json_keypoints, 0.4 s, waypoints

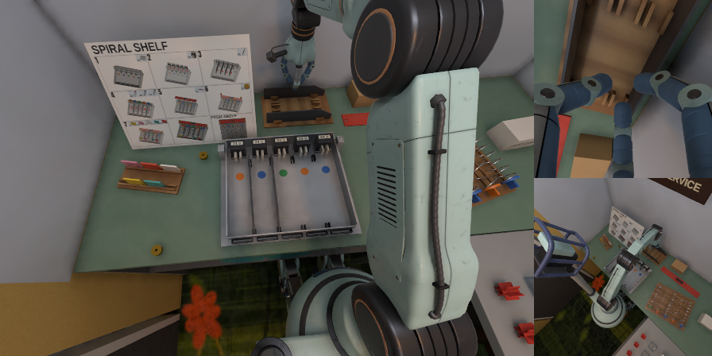R 599 63 123, 4 -1 -100, 99 -16 5, 24, tips 0 -20 147, 17 10 147, -17 10 146. Base. Camera 40 204 602, 42 -4 -90, -9 -100 0
{"arm": {"points": [593.8, 63.8, 243.0, 577.6, 66.0, 122.1, 620.6, 59.2, 124.1], "thumb": [0.0, -19.9, 146.6], "index": [17.1, 9.8, 146.7], "middle": [-17.2, 9.8, 146.2]}, "base": [0.0, 0.0, 0.000]}

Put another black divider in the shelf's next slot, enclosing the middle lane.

{"arm": {"points": [642.7, 49.5, 209.5, 629.0, 49.3, 88.3, 672.5, 49.0, 91.3], "thumb": [0.0, -20.3, 146.5], "index": [17.2, 9.8, 146.7], "middle": [-17.3, 9.9, 146.1]}, "base": [-0.1, 0.0, 0.000]}
